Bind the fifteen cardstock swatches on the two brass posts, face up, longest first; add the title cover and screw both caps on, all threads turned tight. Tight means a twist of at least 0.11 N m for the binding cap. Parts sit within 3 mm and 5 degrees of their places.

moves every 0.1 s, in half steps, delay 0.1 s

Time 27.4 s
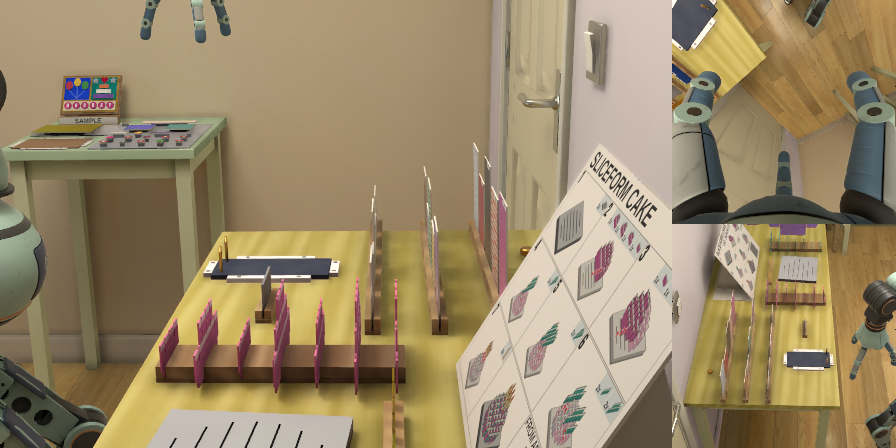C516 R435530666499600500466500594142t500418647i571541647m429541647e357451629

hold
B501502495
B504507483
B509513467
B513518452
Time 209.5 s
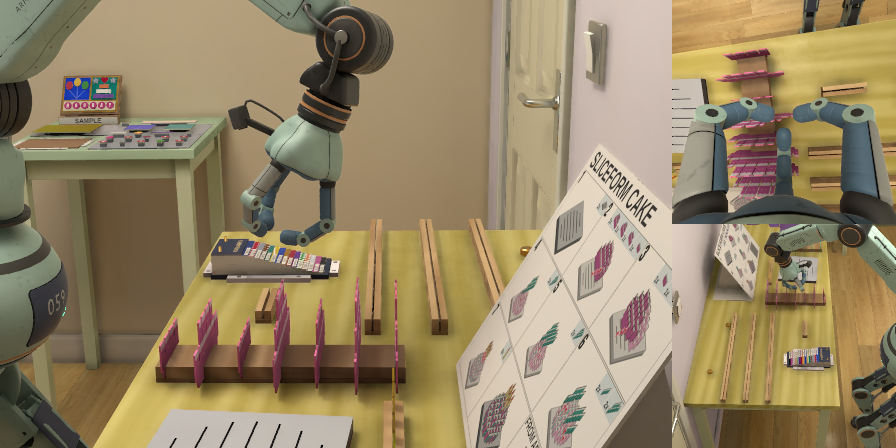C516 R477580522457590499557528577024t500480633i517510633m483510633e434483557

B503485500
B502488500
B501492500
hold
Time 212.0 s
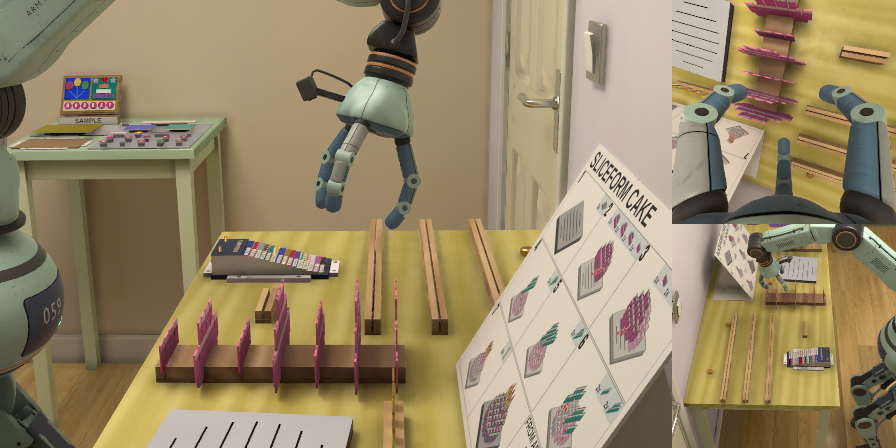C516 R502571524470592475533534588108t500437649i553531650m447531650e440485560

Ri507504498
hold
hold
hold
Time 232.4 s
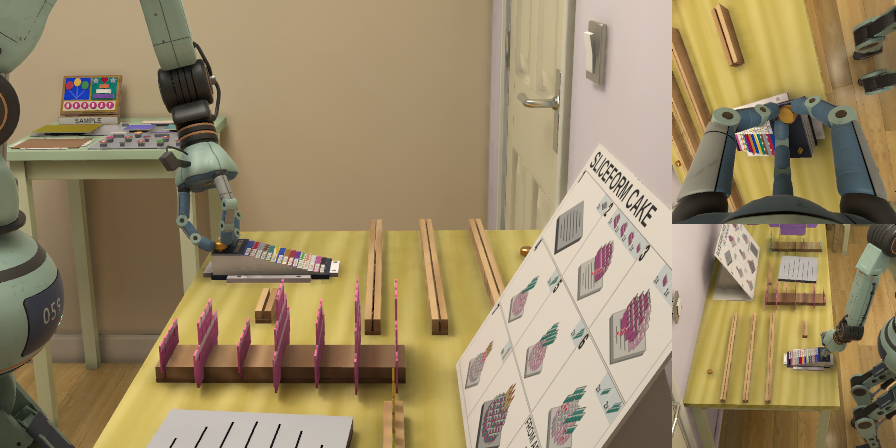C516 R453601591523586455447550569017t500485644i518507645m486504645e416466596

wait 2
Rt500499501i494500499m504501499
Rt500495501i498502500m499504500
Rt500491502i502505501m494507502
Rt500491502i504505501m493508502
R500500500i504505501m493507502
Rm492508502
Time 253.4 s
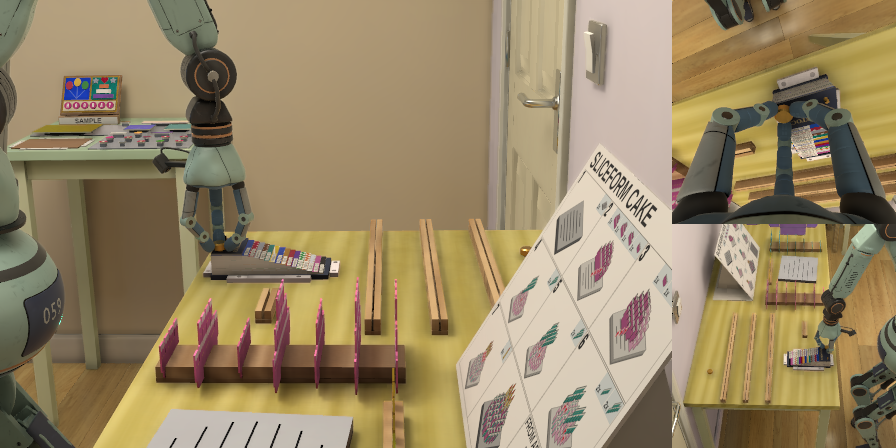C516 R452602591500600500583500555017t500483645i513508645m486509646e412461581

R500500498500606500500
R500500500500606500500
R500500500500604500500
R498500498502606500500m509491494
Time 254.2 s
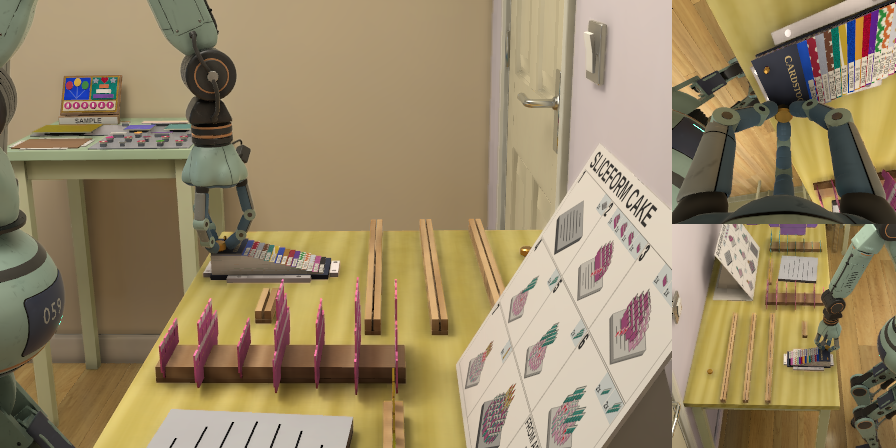C516 R452602591500600500554500416017t500483646i514508645m486508645e412461581

R498498500500606500500
R498498500500604500500
R500500500502606500500
R500500500502606500500
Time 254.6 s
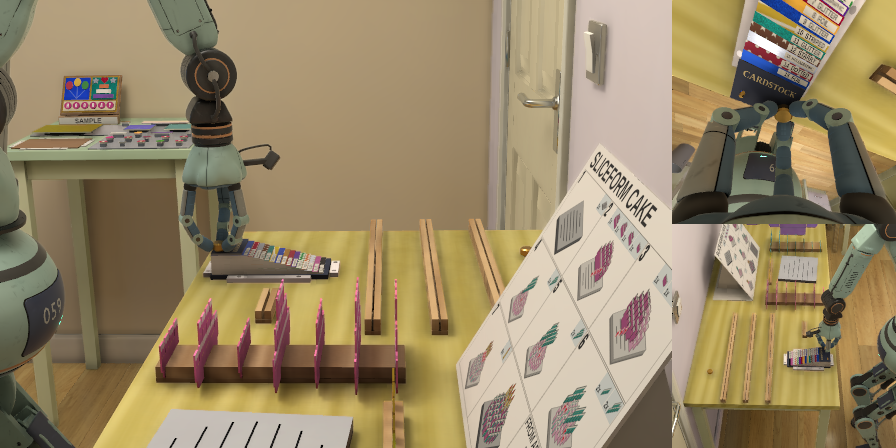C516 R452602591500600500478500402017t500483646i514508645m485508645e412461581

R500498500500604500500
R500498500500598500500
R500500500500562500500
hold
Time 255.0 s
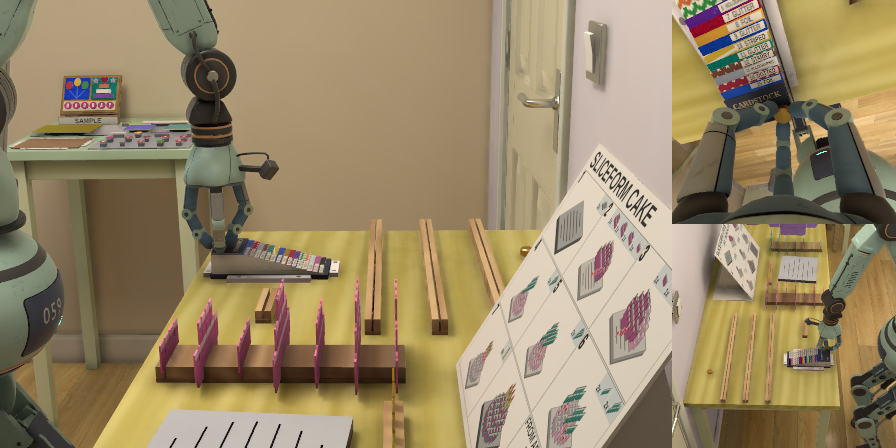C516 R452602591500600500419500442017t500483646i514508645m485507645e412461581

Rt500506497i493497497m508494495
hold
R500498500t500505498i495498498m507496497
Rt500502499i498499499m502498499
R500496500t500499500i501500500m499500500
R500496500t500497500i503502500m497501500
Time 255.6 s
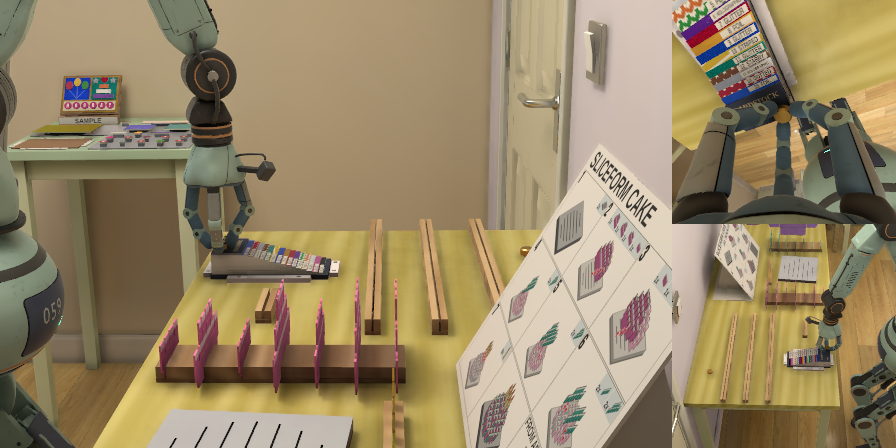C516 R452602591500600500416500445018t500482646i514508645m485508646e412461581

R500496500500494500500t500495500i504503500m496502500
R500496500500456500500i503502500
R500498500500414500500i504502500m497502500
R500500500500396500500t500498501i503502501m498502501
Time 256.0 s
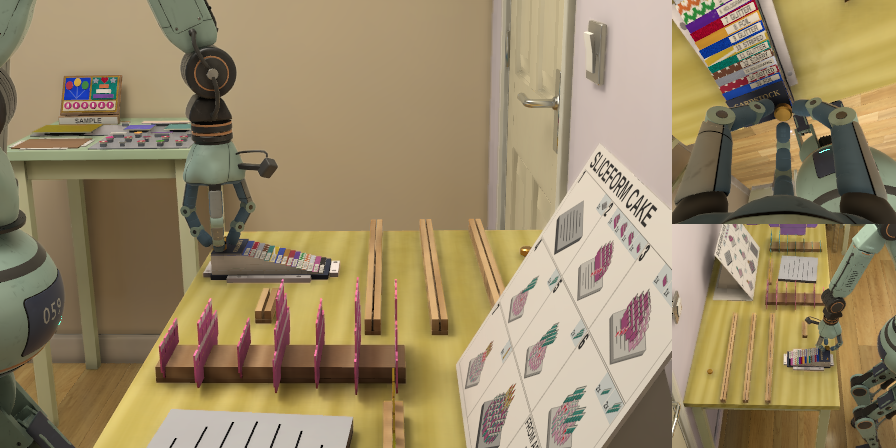C516 R452601591500600500425500434027t500477646i517510645m481510646e412461580

R500500500500394500500i503502501
R500500500500392500500
R500500500500392500500m499501500
R500500500498392500500
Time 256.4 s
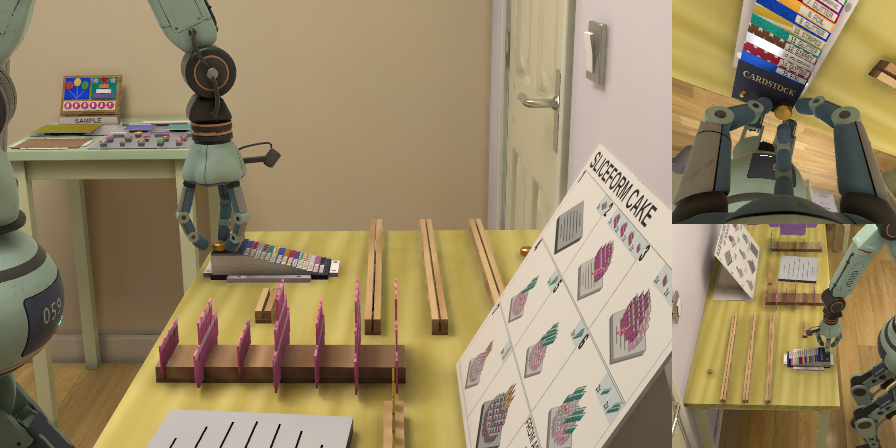C516 R452601591500600500494500400032t500475647i521512646m479512647e411461580

R500500500498392500500
R500500500500390500500
R500502500500392500500
R500500500500392500500
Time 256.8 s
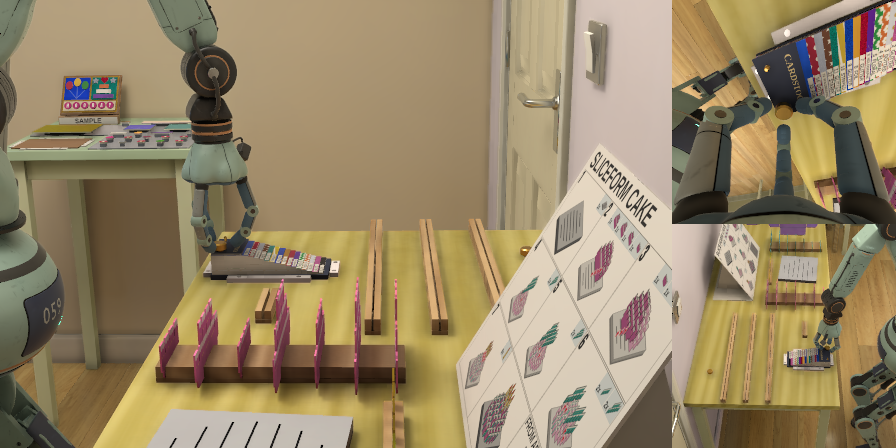C516 R452601591500600500569500427033t500475647i521512646m478512647e412461580

R500500500500392500500
R500500500500392500500
R500500500500394500500
R500500500500394500500
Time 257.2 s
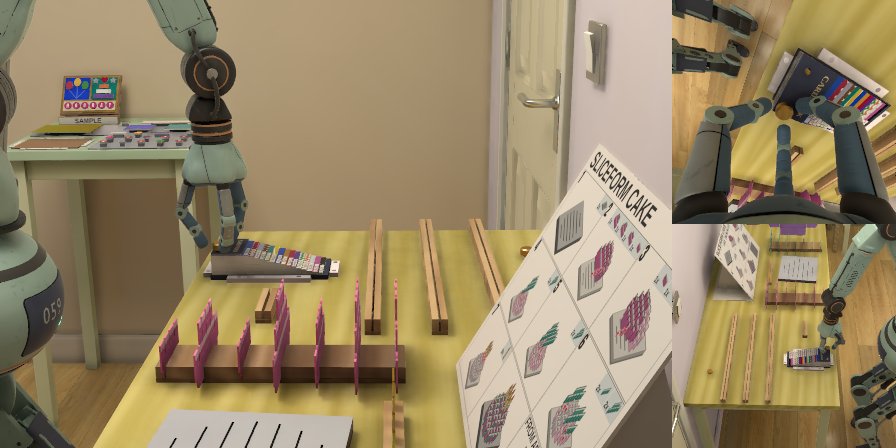C516 R452601591500600500600500501033t500475647i521512646m478512647e412461580

R500500500498392500500
R500500500498394500500
R500500500500392500500
R500500500500392500500
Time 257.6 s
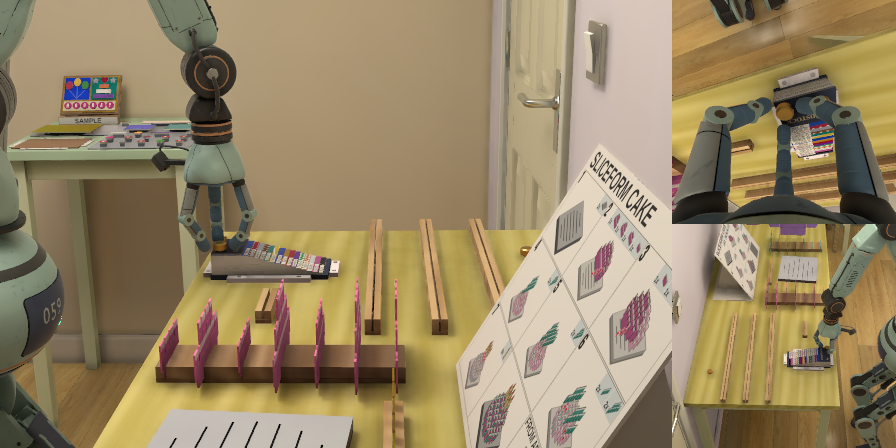C516 R452601591500600500569500572033t500475647i521512646m478512647e412461580

R500500500498394500500
R500500500498392500500
R500500500500392500500
R500500500500392500500
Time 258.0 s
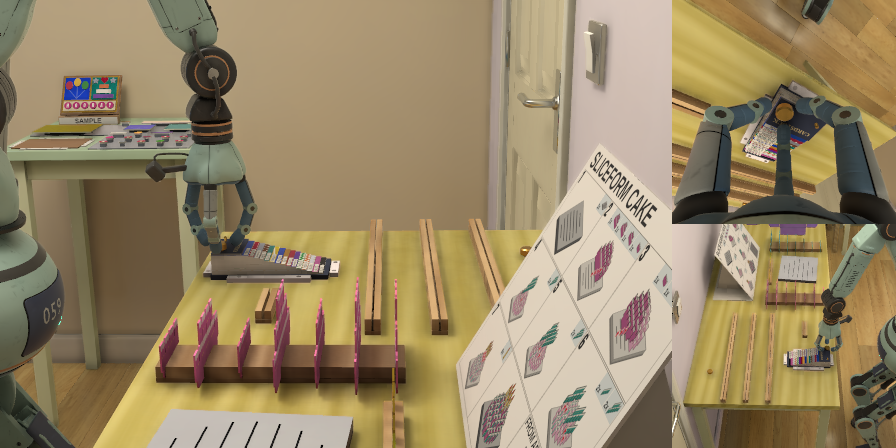C516 R452601591500600500495500600033t500475647i521512646m478512647e412461580

R500500500500392500500
R500500500500392500500
R500500500500394500500
R500500500498394498500
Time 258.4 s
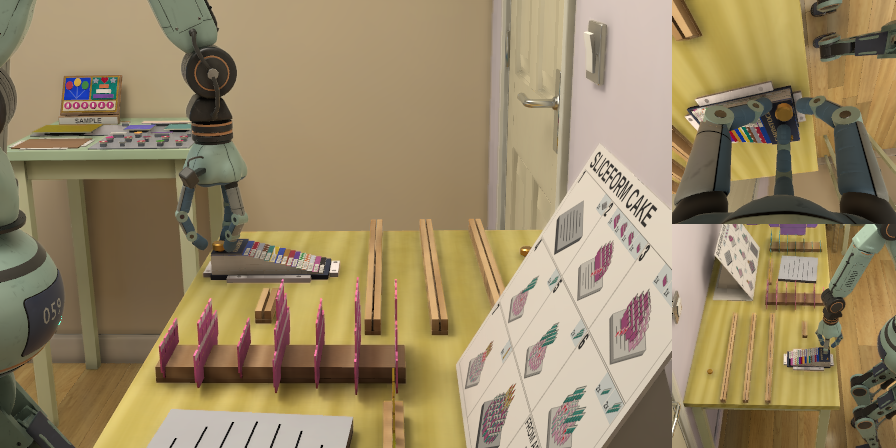C516 R452601591500600500423500564033t500475647i521512646m478512647e412461580

R500500500498402498500
R500500500500436500500
hold
R500500500500496500500
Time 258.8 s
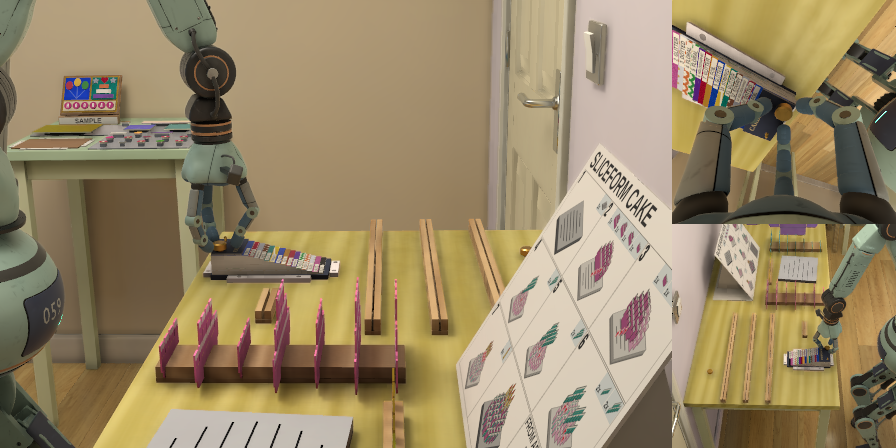C516 R452601591500600500400500503033t500475647i521512646m478512647e412461580

hold
hold
R500502500t500506500i496498500m504498500
hold
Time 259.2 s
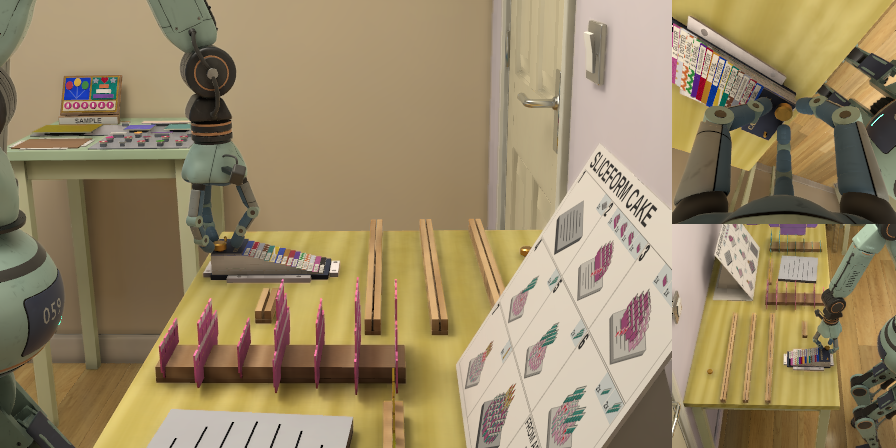C516 R452601591500600500400500501033t500476647i521512646m478512647e412461581

R498502500t500506500i496498500m504498500
Rt500505500i496498500m504498500
Rt500502500i496498500m504498500
R500500500500508500500t500502499i498499500m502499500
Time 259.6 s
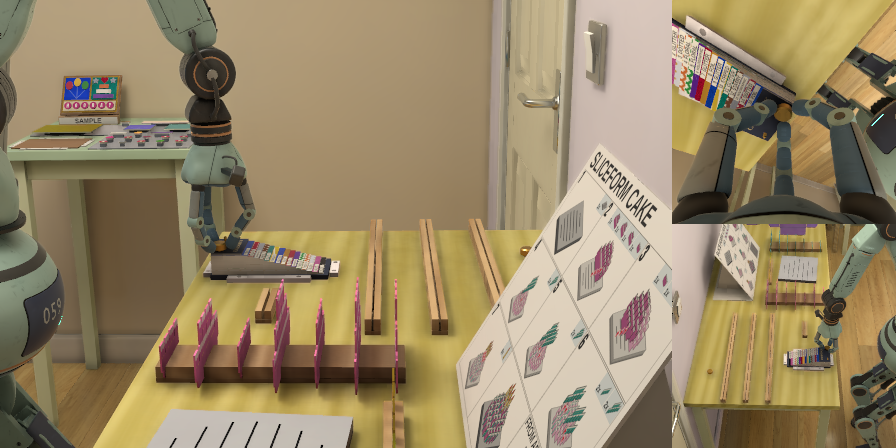C516 R452601591500600500400500501021t500482647i516510647m483510647e412461581

R500500500500544500500t500505498i497498498m504498498
R500500500500578500500t500509496i493495495m508495495
R500502500500574500500t500511495i489494494m511493494
R500504500500558500500
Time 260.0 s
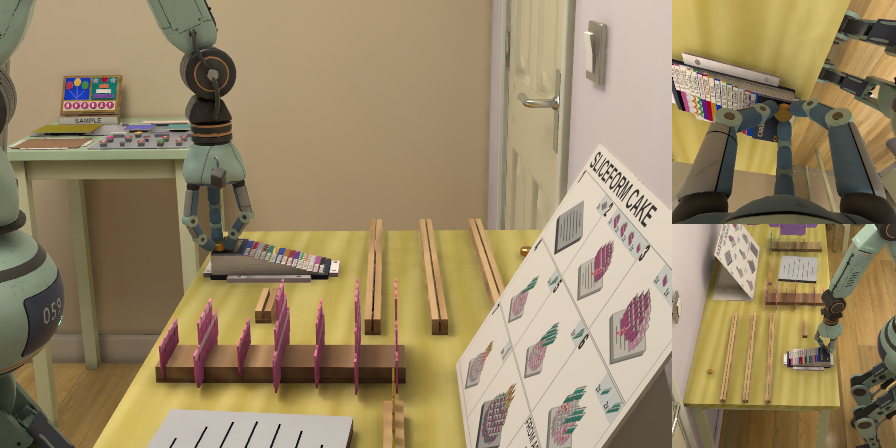C516 R452601591500600500407500538017t500483647i514508645m486509646e412461581

R500504500502570500500t500508496i492497496m507494496
R498502500502590500500t500509496i491496496m509493495
R500502500500602500500i490496496
R500502500500604500500
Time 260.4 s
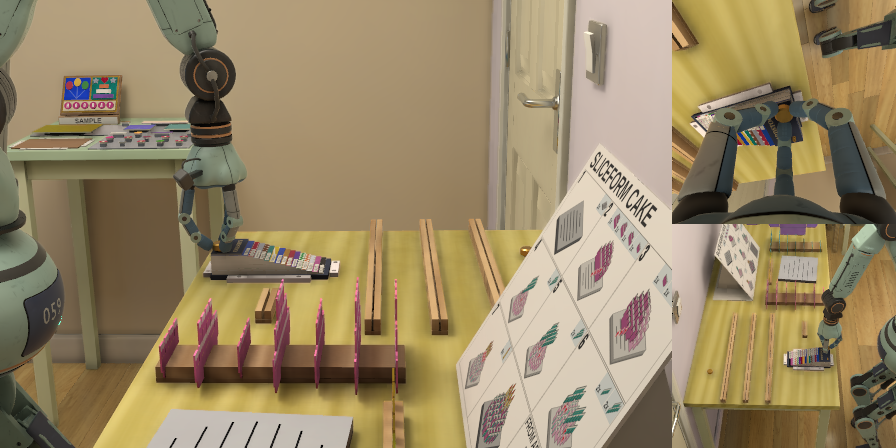C516 R452601591500600500444500583017t500484646i514508645m485509646e412461581

R500500500502606500500
R500500500502606500500
R500502500500606500500
R500502500500606502500
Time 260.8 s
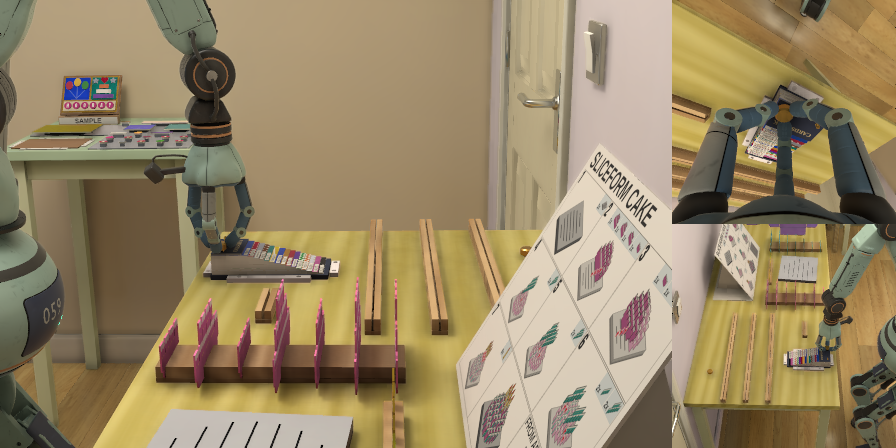C516 R452601591500600500520500598017t500484646i514508646m485509646e412461581

R500502500502604500500
R500502500502604500500
R500500500500604500500i489496495m509492495
R500500500500604500500
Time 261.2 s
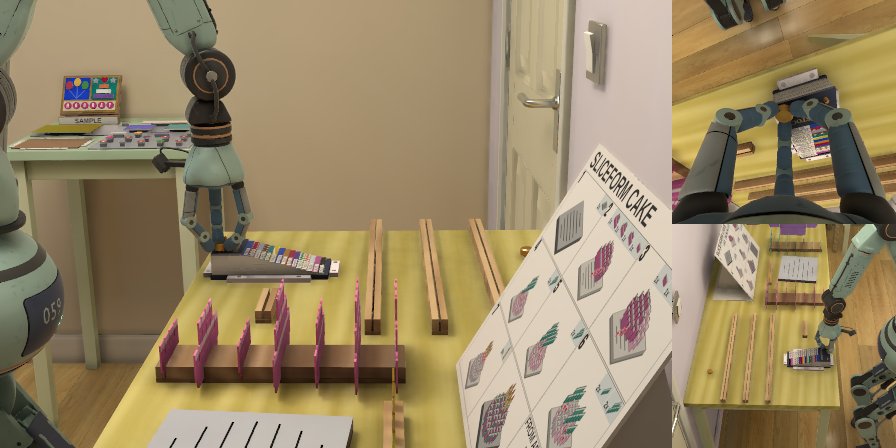C516 R452602591500600500584500555017t500484646i514508646m486509646e412461581

R500502500500604500500
R500502498502604500500
R500502498502606500500
R500500498500606500500
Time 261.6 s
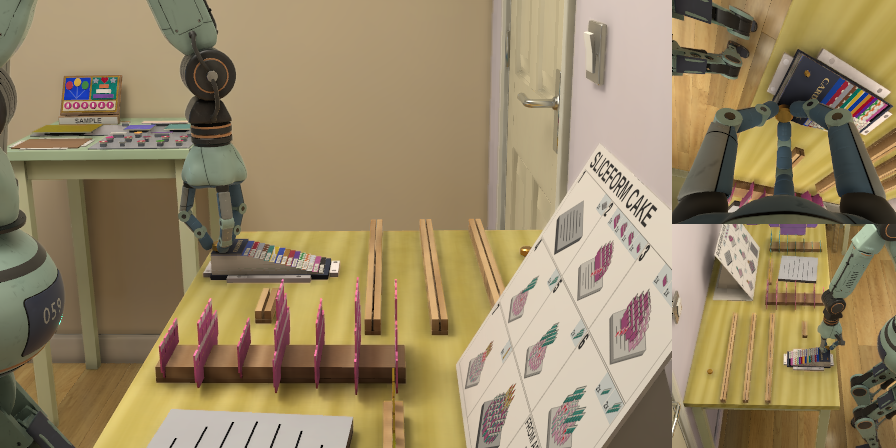C516 R452602591500600500598500479017t500484646i514508646m485509646e412461581

R500500500500604500500
R500502500502606500500
R500502500502604500500
R498500498500604500500
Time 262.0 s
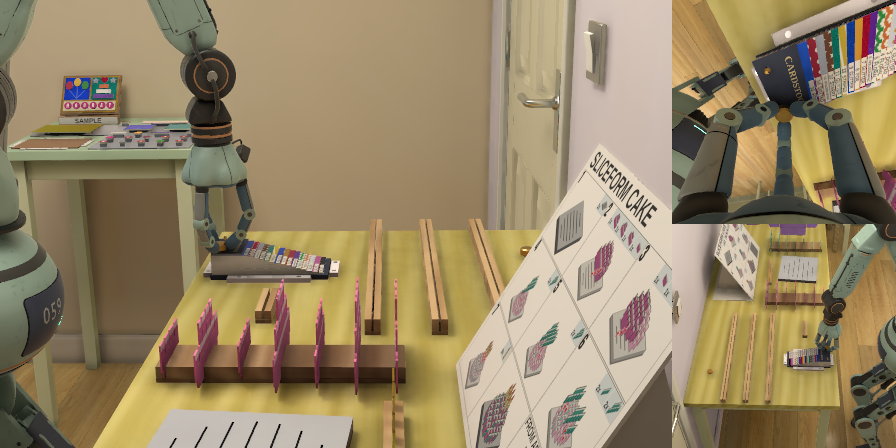C516 R452602591500600500554500416017t500484646i514508646m485509646e412461581

R498500500500606500500
R498500500500606500500
R498502500502606500500
R498502500502604500500
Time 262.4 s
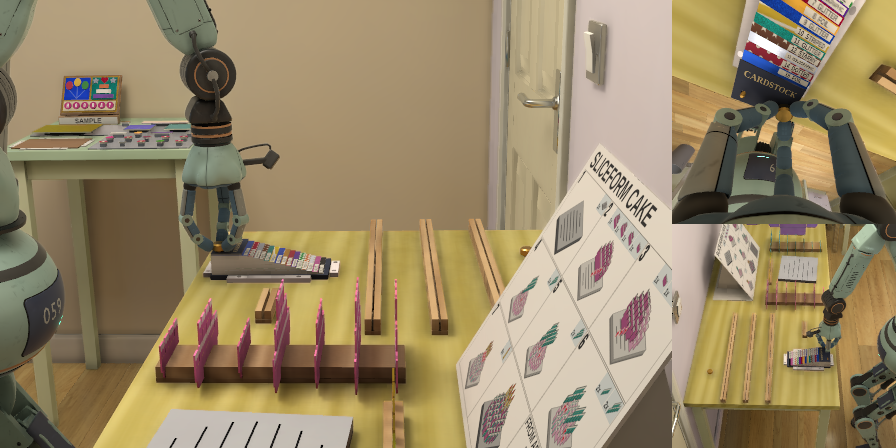C516 R452602591500600500478500402017t500484646i514509646m486509646e412461581

R498500500500604502500
R498500500500598502500
R498500500500562500500
R498500500500522500500
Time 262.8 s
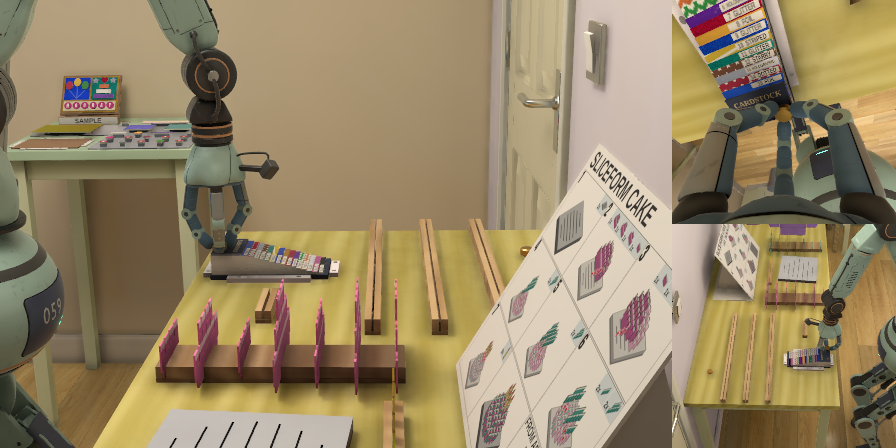C516 R452602591500600500419500441017t500484647i514509646m486508646e412461581

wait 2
Rt500505498i495498498m504496498
R498498500t500499500i499500500m501500500
R498496500t500498500i502501500m498501500
R500496500500492500500t500496500i503502500m496502500
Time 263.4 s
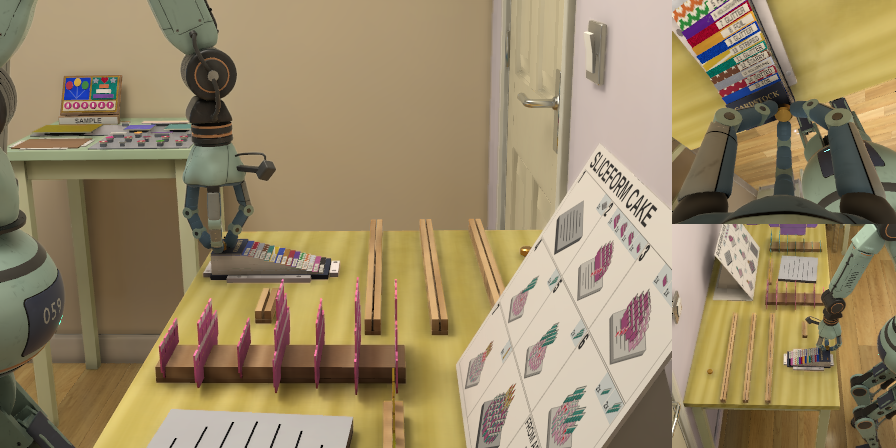C516 R452601591500600500417500445018t500482647i514509646m485509646e412461581

R500498500500456500500t500493499i506504500m493504500
R500498500500416500500m495503500
R500500500500396500500m497502501
R500500500500392500500t500499500
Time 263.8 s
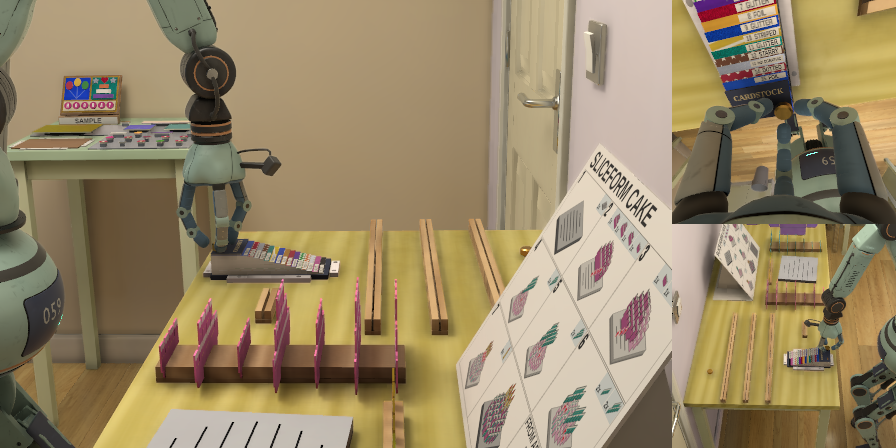C516 R452601591500600500439500421031t500476646i519512646m480512646e412461580

R500500500500392500500
R500500500500392500500m499500500
R500500500500392500500
R502500500500392500500i501500500
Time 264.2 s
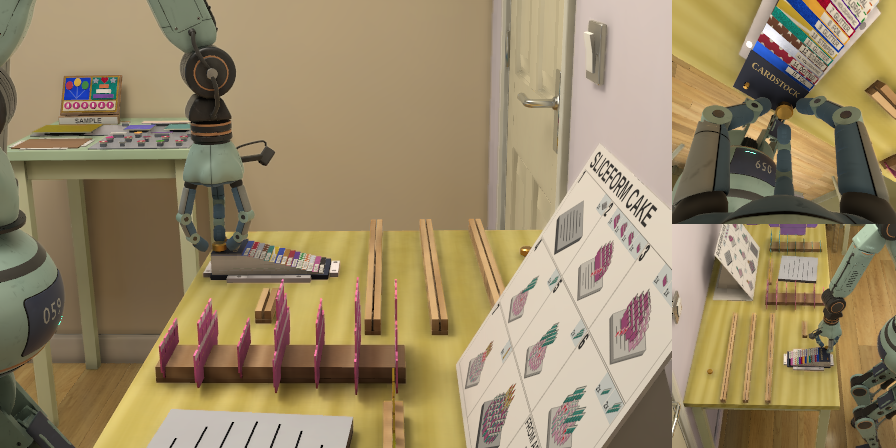C516 R452601591500600500515500401034t500475646i521513646m479512647e411461580

R502500500500392500500
R500500500500392500500
R500500500500394500500
R500500500500394500500
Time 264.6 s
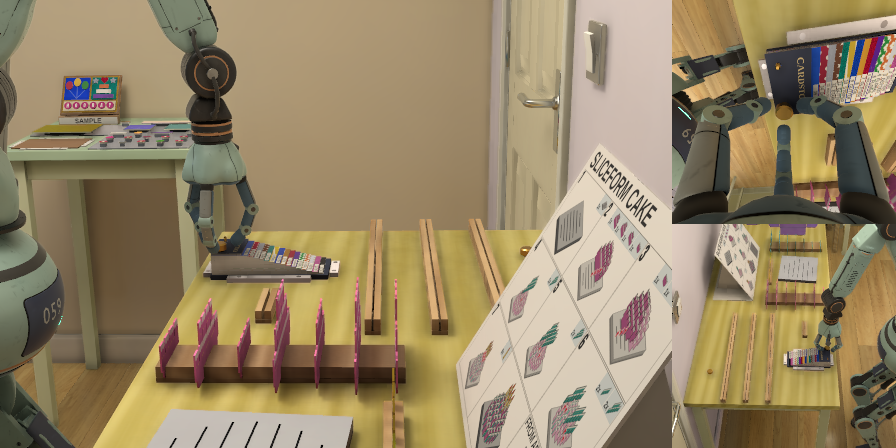C516 R452601591500600500583500444035t500475646i522513646m478512647e412461580

R500500500500392500500
R500500500500392500500
R500500500498392500500
R500500500498392500500
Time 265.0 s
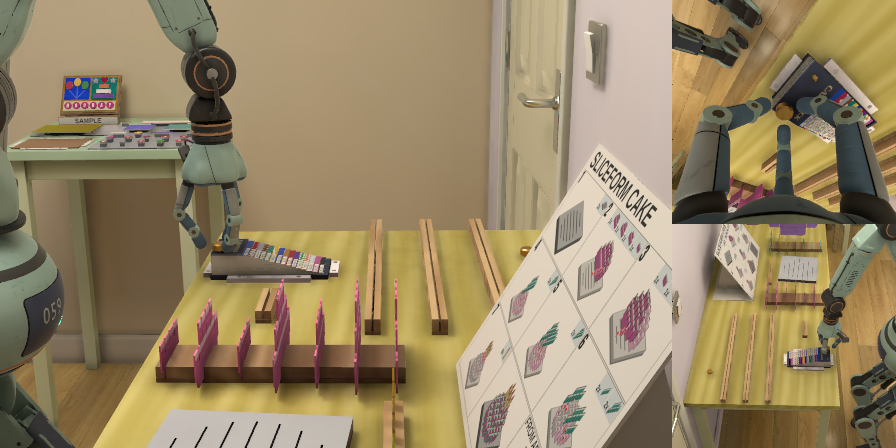C516 R452601591500600500598500521035t500475646i522513646m478512647e412461580

R500500500500394500500
R500500500500394500500
R500500500500394500500
R500500500500394500500
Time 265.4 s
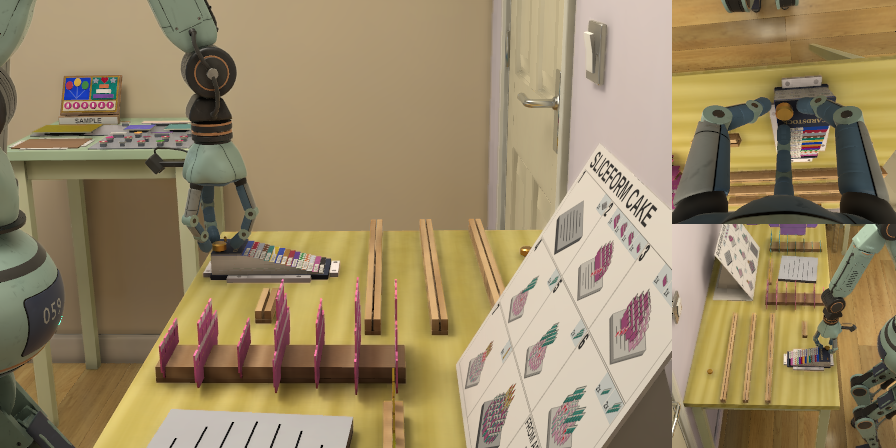C516 R452601591500600500552500586035t500475646i522513646m478512647e412461580

R500500500500392500500
R500500500500392500500
R500500500498392498500
R500500500498394498500
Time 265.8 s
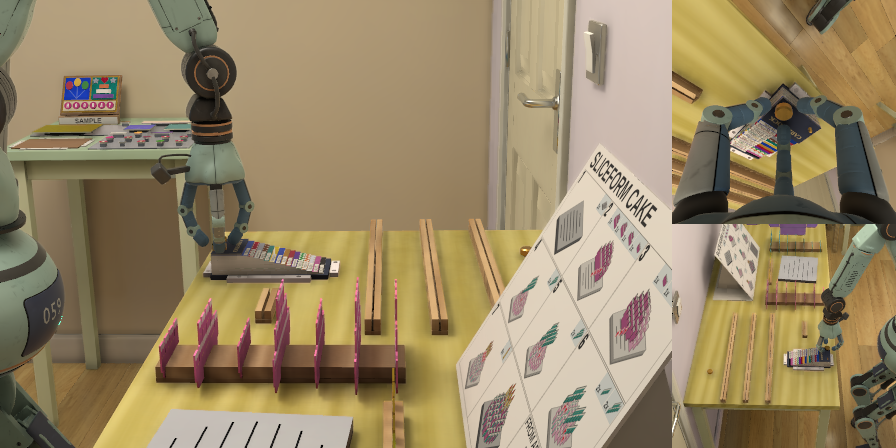C516 R452601591499600500473500596035t500475646i522513646m478512647e412461580

R500500500500394500500
R500500500500394500500
R500500500500392500500
R500500500498400500500
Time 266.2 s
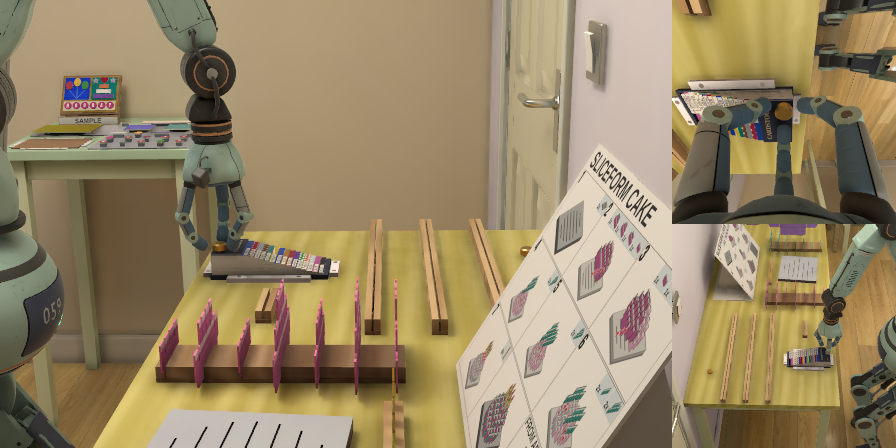C516 R452601591500600500412500547035t500475646i522513646m478512647e411461580

R500500500498438500500
R500500500500478500500
hold
hold
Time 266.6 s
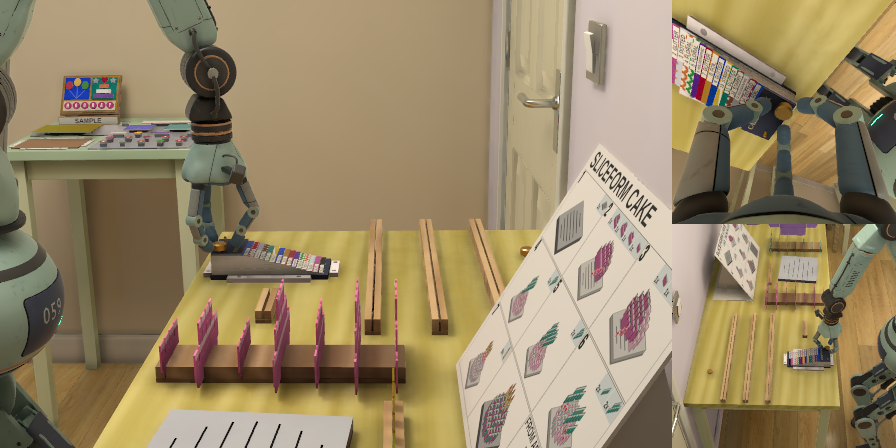C516 R452601591500600500400500501035t500475646i522513646m478512647e412461581

R500504500t500505500i496497500m505497500
R500506500t500502500i499499500m502499500
Rt500504498i495497498m506497497
Rt500504500i496498500m505498500
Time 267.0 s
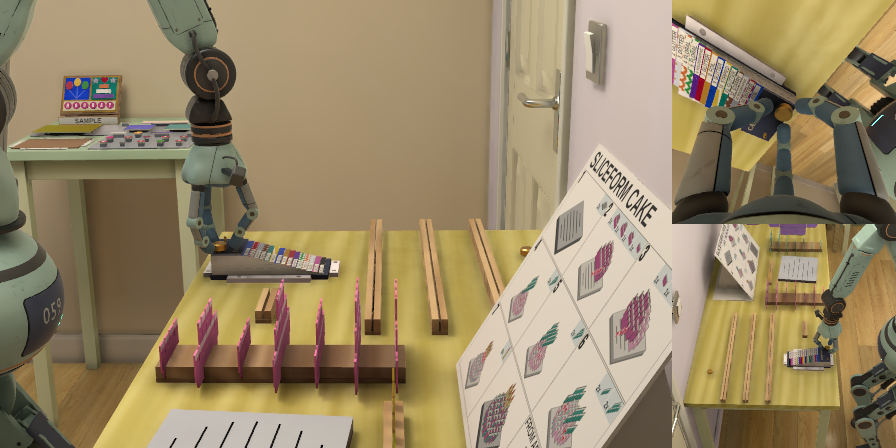C516 R452601591500600500400500501029t500478646i520511646m481511647e412461581

Rm503498501
R500500500500508500500m502499501
R500500500500544500500t500504500i497498500m503498500
R500500500500578500500t500501500i499500500m502499499
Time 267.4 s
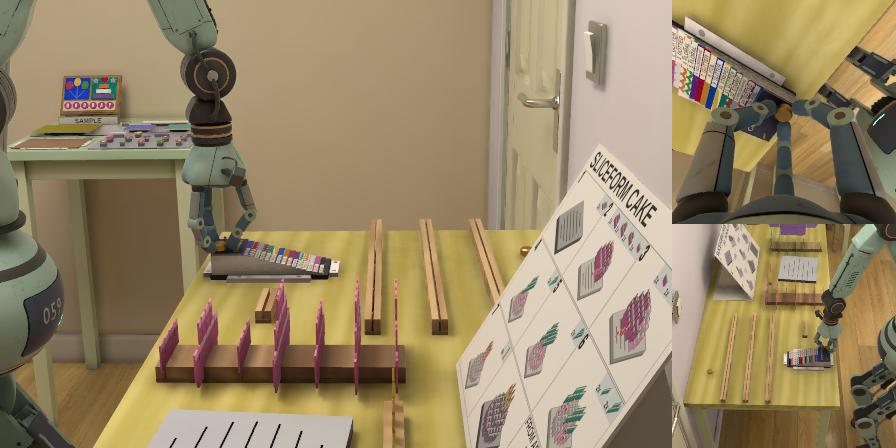C516 R452601591500600500400500504021t500481646i516509646m484509647e412461581

R500502500500574500500t500503498i496498498m506496497
R500504500500558500500t500507497i492496496m510493495
R500504500500570500500t500509496i489494494m511491493
R500502498502592500500
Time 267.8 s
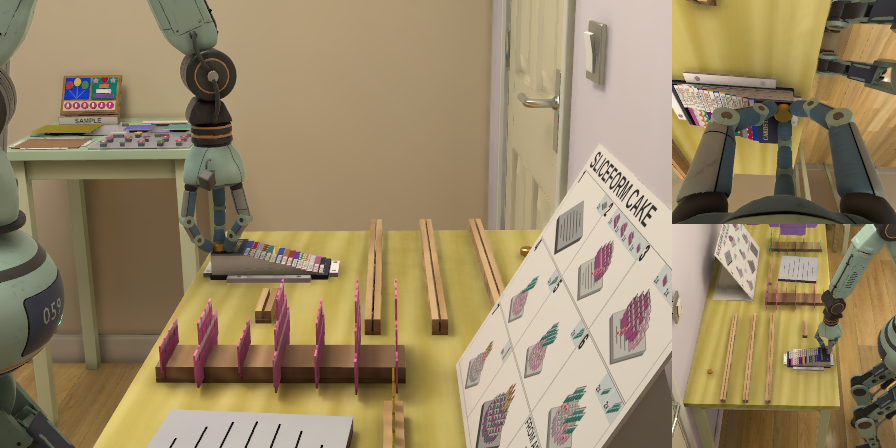C516 R452602591500600500414500552018t500483646i515508645m486509646e413461581

R500500498502604500500t500507497i492496496m509493495
R500498498500606500500t500508497i491495496m509492495
R500500500500608500500
R500500500500606500500t500508496
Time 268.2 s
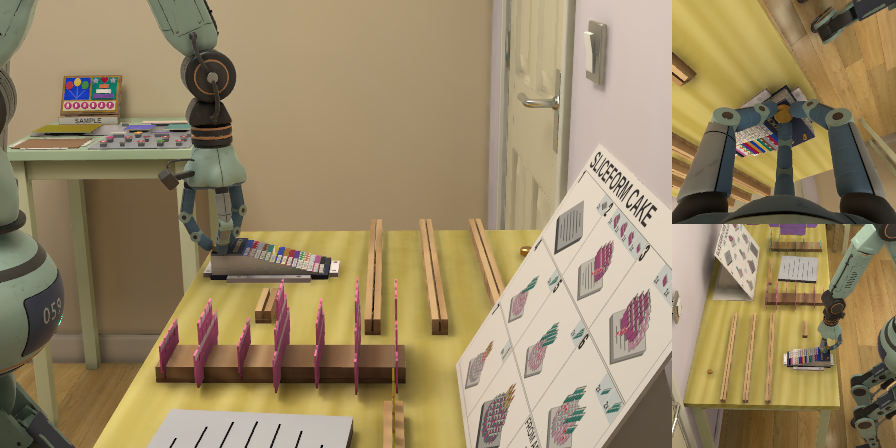C516 R452602591500600500472500596017t500483646i514508645m487509646e413462581

R500500500500606500500
R500500500502606500500
R500500500502606500500
R498500498500600500500
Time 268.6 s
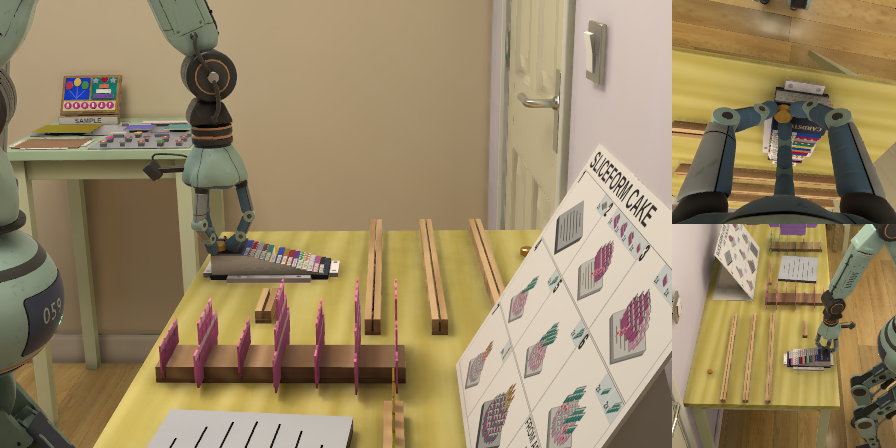C516 R452602591500600500549500587016t500483646i514508645m487509646e413462581

R498500500500564500500m509491494
hold
hold
R498498498500500500500
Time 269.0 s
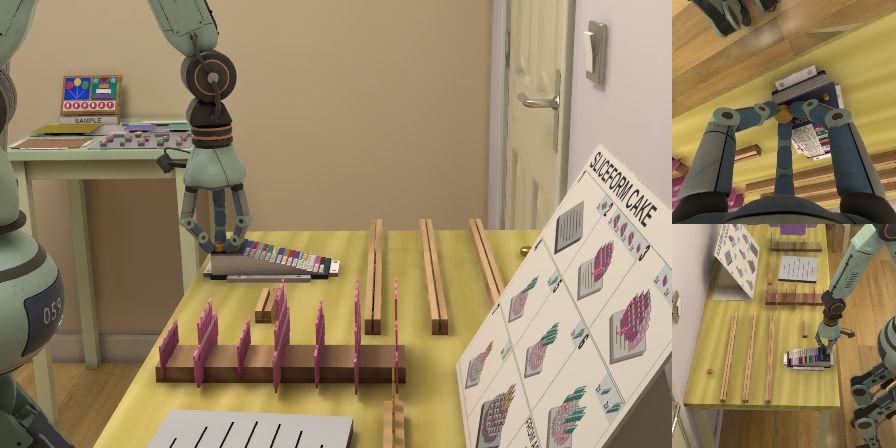C516 R452602591500600500584500554016t500483646i514508645m487509646e413462581

Rt500506498i494496497m507493496
Rt500502499i498498499m503497499
R500496500t500499500i501500500m499500500
R500494500t500497500i502501500m497501500
R500496500500494500500t500495500i504502500m496502500
R498498500500466500500t500494500i506503500m493503499
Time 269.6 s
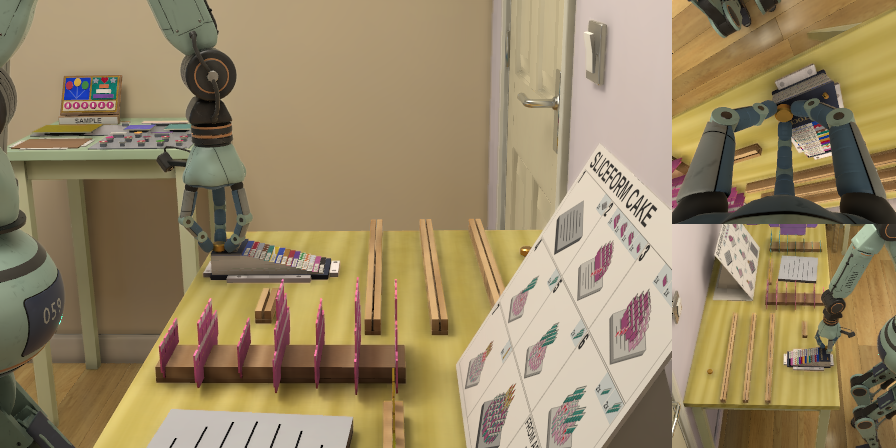C516 R452601591500600500584500554021t500482646i516509646m485510647e412461581

R500498500500440500500m495502500
R500500500500454500500i503502501
R500500500t500499501
hold
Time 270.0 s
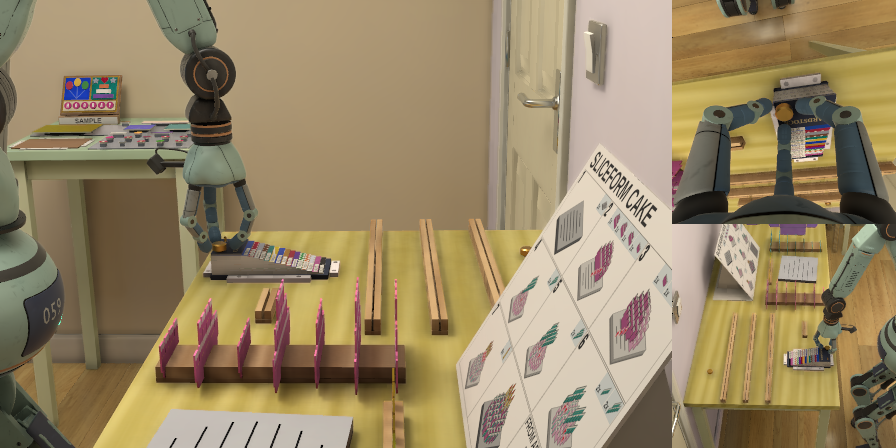C516 R452601591500600500564500577032t500476646i521512646m479512646e412461580

hold
R500502500t500505500i496497500m504498500
R500504498
R500504498t500506500i496497500m504497500
Rt500505500i495497500m504497500
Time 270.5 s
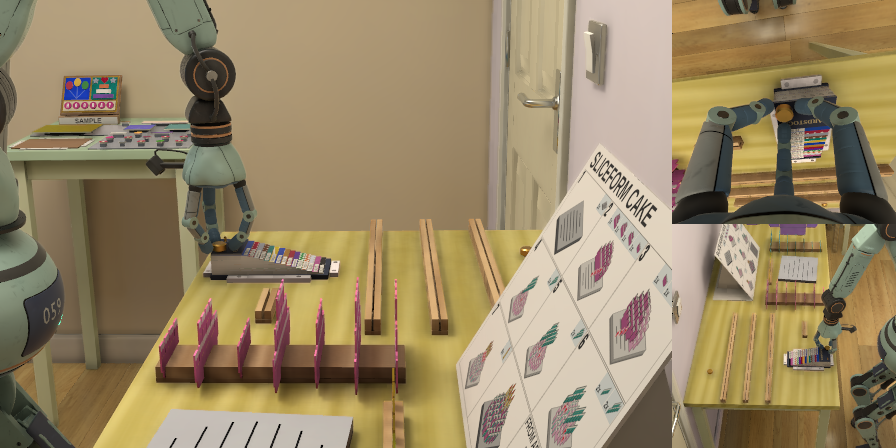C516 R452602591500600500564500577027t500479647i519511647m481511647e412461580

Rt500505500i495498500m504497500
R500500500500502500500t500502499i497499499m502499499
R500500500500514500500t500506497i492495496m508496496
R502500500500530500500t500510495i486492492m514492492
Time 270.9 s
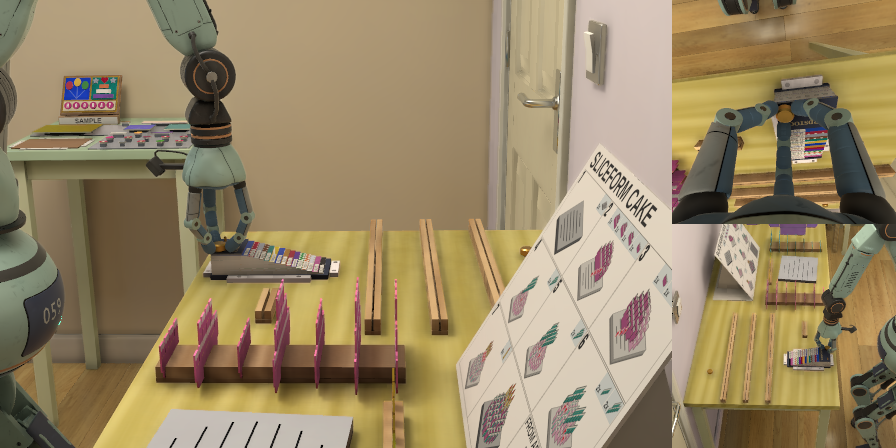C516 R452602591500600500564500577019t500484647i516509647m484509647e412461580

R500502500500538500500t500512494i483490490m516491491
R500502500500538500500t500513493i482491489m516490490
R500502500500542500500
R500500500500544500500i482493490m516489490
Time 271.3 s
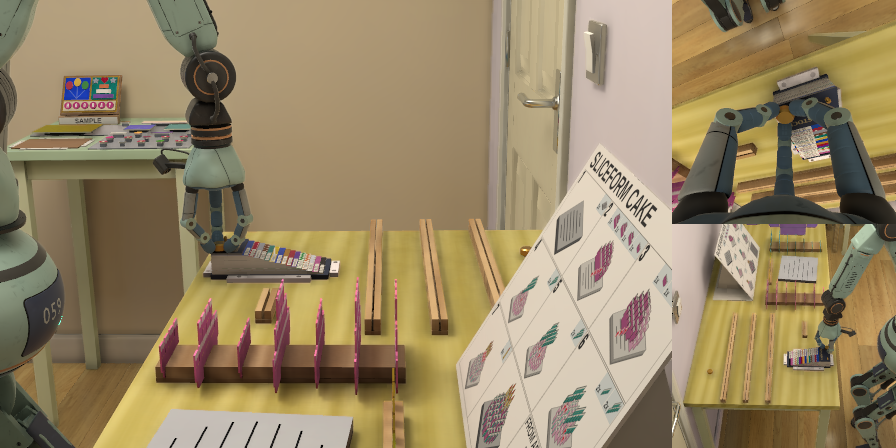C516 R452602591500600500581500558015t500486645i515506646m486509646e413462581

R500500500500546500500i482494490
R500500500500546500500
R500500500500546500500i481495490m515488490
R500500500500546500500t500510495i482497492m512488492
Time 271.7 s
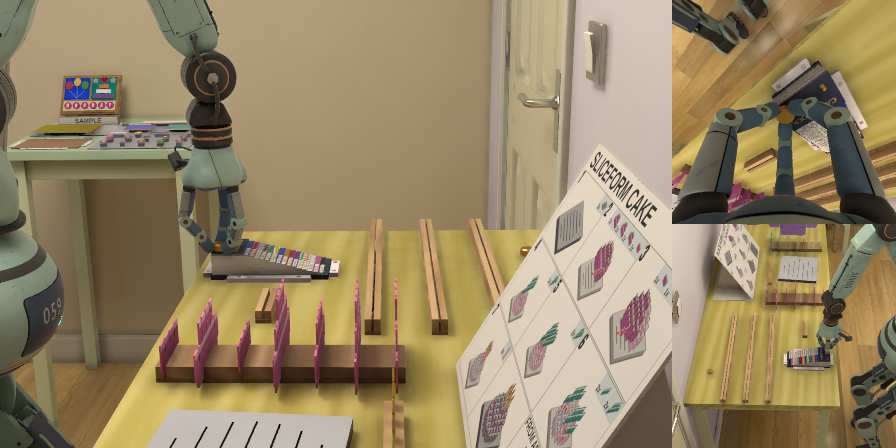C516 R452602591500600500596500527015t500486645i515505645m487510645e413462581

R500498500500546500500t500512494i480497490m514486490
R500498498500544500500i479499490m513485490
R500500498500528500500
Ri479501491m512484490
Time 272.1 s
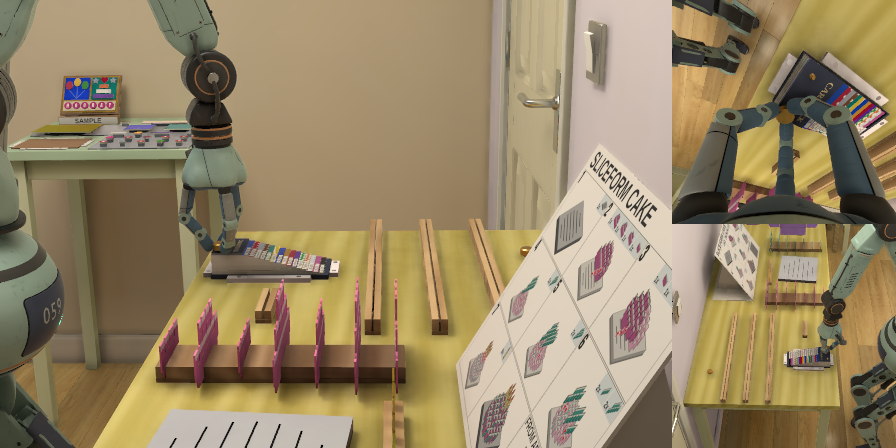C516 R452602591500600500600500494015t500486645i516503645m488511645e413462581

R500500500
Ri478502491m512483490
R500500500500502500500
R500500498500516500500i478503491m512482490
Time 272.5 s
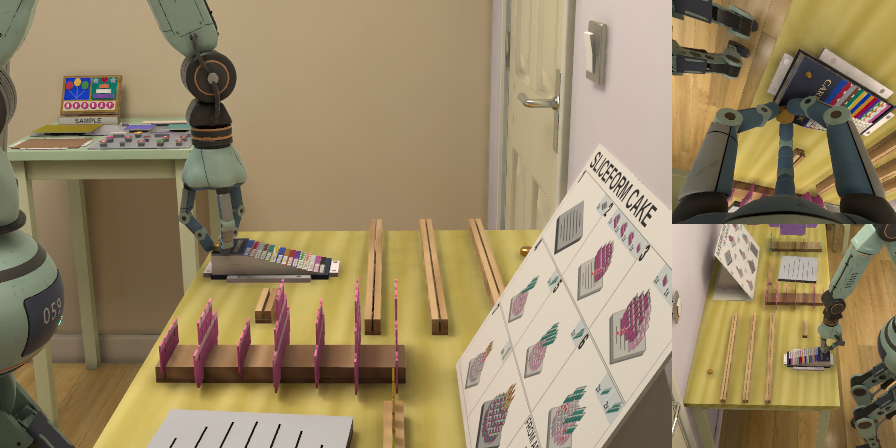C516 R452602591500600500599500490015t500486645i515504645m487511645e413462581

R500500498500530500500
R500498500500538500500
R500500500500536500500i478504491m512481490
R500500498500522500500
